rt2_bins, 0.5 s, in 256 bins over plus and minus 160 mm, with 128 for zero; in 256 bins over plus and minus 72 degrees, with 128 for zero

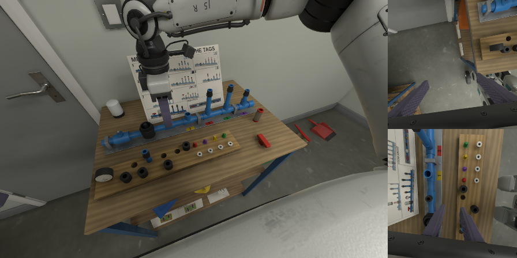R 470 -38 161, 0 -1 -100, -100 7 0, 40. L 320 385 189, 0 0 -100, 0 -100 0, 128. Base. Head -18 49. Camera 144 -25 465, 63 -21 -75, -31 -95 0

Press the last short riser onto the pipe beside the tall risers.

0 93 197 99 128 128 128 176 128 128 128 128 128 128 0 128 128 128 128 128
